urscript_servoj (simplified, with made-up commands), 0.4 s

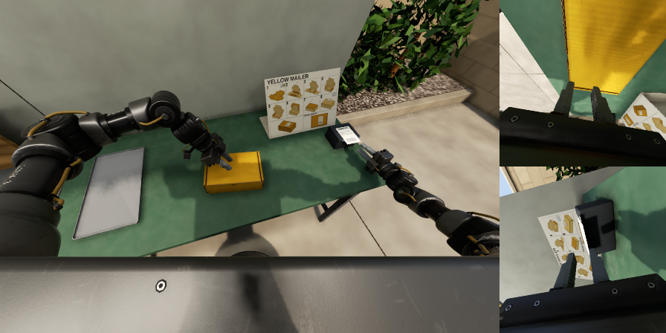R joints 23 53 -51 57 19 30 158, 634 -534 91, 94 32 -12, -12 -2 -99, 24. L joints 73 32 -81 103 -66 -2 65, 496 81 166, -1 -50 -87, 100 -4 0, 30. Torso joints 795. Base. Head 0 56. Camera 122 -1 699, 56 0 -83, 0 -100 0
right: servoj([0.4026, 0.9299, -0.8975, 0.9938, 0.3307, 0.5271, 2.7522])
right: rq_move(200)
left: servoj([1.2729, 0.5553, -1.4073, 1.8057, -1.1454, -0.0378, 1.1303])
left: rq_move(186)
set_torso([0.795])
set_base([0.000, 0.000, 0.0000])
set_head([-0.0014, 0.9778])

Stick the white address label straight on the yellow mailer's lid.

right: servoj([0.4226, 0.8873, -0.8610, 0.9336, 0.2735, 0.5491, 2.7068])
left: servoj([1.2735, 0.5548, -1.4072, 1.8041, -1.1460, -0.0357, 1.1298])
